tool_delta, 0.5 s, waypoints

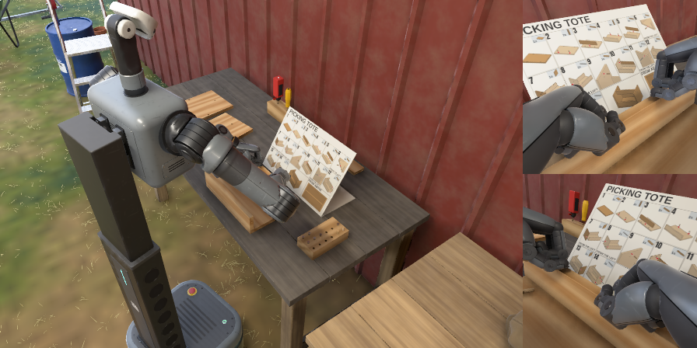R 33 1184 1306, -24 88 41, 62 -19 77, 0, tips 38 63 102, 25 42 65, 6 40 64, -13 38 58. L -36 1182 1402, 30 88 -37, -92 18 -34, 0, tips 37 -63 102, 25 -43 65, 6 -40 65, -13 -38 59. Base. Camera 2048, -1 66 76, 100 1 0

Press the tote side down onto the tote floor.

R493494515503504502500t500500500i500499500m500500500r500500502 L494504515497503498500t499499500i500500500m500500500r500500500 B500500500
